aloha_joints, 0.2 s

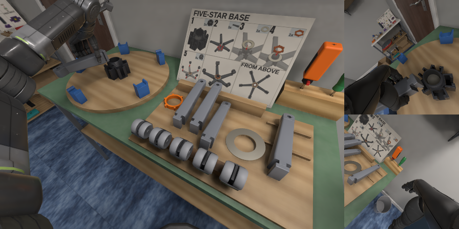R joints 129 88 -64 127 -79 104 -139, 328 -359 255, 0 0 -100, 100 0 0, 96, tips 15 -12 123, 21 106 124, 4 106 125, -13 107 122, -28 104 102. L joints 113 55 -89 60 53 -98 78, 586 573 150, 0 0 -100, -18 -98 0, 33, tips 15 -21 124, 20 -70 125, 4 -70 125, -13 -69 122, -28 -68 109. Torso joints 175. Base. Head 22 39. Camera 159 32 433, 60 29 -74, 37 -93 -6
[1.978, 0.963, -1.551, 1.056, 0.933, -1.718, 1.354, 0.35, 0.015, -0.021, 0.124, 0.020, -0.070, 0.125, 0.004, -0.070, 0.125, -0.013, -0.069, 0.122, -0.028, -0.068, 0.109, 2.255, 1.538, -1.122, 2.224, -1.385, 1.816, -2.433, 1.00, 0.015, -0.012, 0.123, 0.021, 0.106, 0.124, 0.004, 0.106, 0.125, -0.013, 0.107, 0.122, -0.028, 0.104, 0.102, 0.175, 0.000, 0.000, 0.000, 0.380, 0.676]

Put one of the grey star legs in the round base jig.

[1.976, 0.957, -1.551, 1.038, 0.936, -1.716, 1.337, 0.20, 0.013, -0.050, 0.115, 0.020, -0.053, 0.120, 0.004, -0.062, 0.123, -0.012, -0.065, 0.121, -0.028, -0.066, 0.109, 2.255, 1.538, -1.121, 2.224, -1.385, 1.817, -2.432, 1.00, 0.015, -0.012, 0.123, 0.021, 0.106, 0.124, 0.004, 0.106, 0.125, -0.013, 0.107, 0.122, -0.028, 0.104, 0.102, 0.175, 0.000, 0.000, 0.000, 0.379, 0.675]
